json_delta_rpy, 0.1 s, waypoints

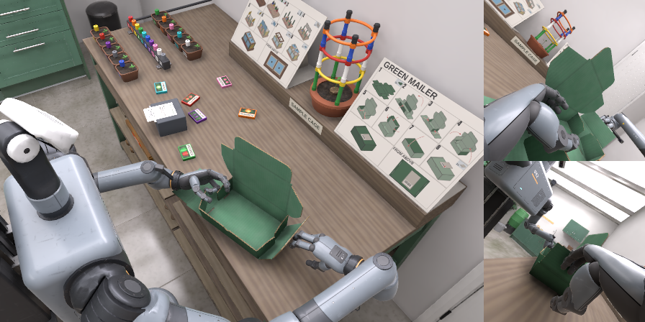R 553 -216 878, -20 59 -78, -25 74 62, 56, tips 17 11 124, 27 83 124, 6 83 125, -13 40 67. L 442 85 881, 18 -98 -1, -98 -18 -6, 53, tips 19 -12 124, 27 -80 125, 6 -82 124, -13 -41 66. Base. Camera 144 -531 1819, 35 56 -75, 86 -51 2

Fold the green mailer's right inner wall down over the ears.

{"right": {"position": {"x": 1.2, "y": 1.0, "z": -1.1}, "rotation": {"roll": 0.0, "pitch": 0.2, "yaw": -0.5}, "thumb": {"thumb_x": -0.1, "thumb_y": -0.1, "thumb_z": 0.0}, "index": {"index_x": 0.0, "index_y": 0.9, "index_z": 0.5}, "middle": {"middle_x": 0.0, "middle_y": 0.1, "middle_z": 0.0}, "ring": {"ring_x": 0.0, "ring_y": 0.0, "ring_z": -0.8}}, "left": {"position": {"x": 3.8, "y": -1.5, "z": -9.2}, "rotation": {"roll": -0.3, "pitch": 0.3, "yaw": 0.6}, "grip": 0.41, "thumb": {"thumb_x": -1.5, "thumb_y": -11.3, "thumb_z": -1.1}, "index": {"index_x": -0.6, "index_y": 6.6, "index_z": -0.6}, "middle": {"middle_x": 0.0, "middle_y": 6.6, "middle_z": -1.0}, "ring": {"ring_x": 0.0, "ring_y": 0.0, "ring_z": -1.0}}}
